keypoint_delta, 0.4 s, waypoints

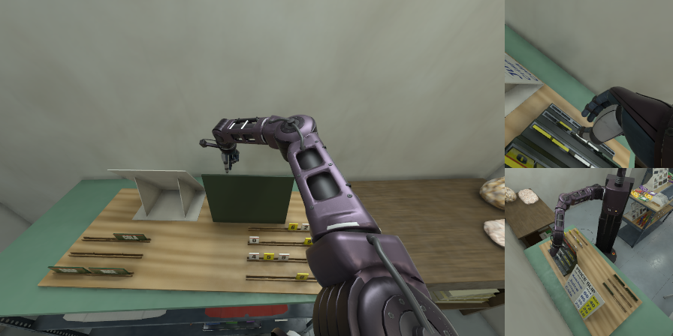R -104 445 549, -3 96 -27, 4 27 96, 16, tips 13 25 105, 20 54 105, 5 53 105, -8 34 55, -18 33 50. Base. Camera 682, 0 63 78, 100 0 0

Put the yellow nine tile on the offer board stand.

R534401462525496494499500498t500499500r500500499l500500500
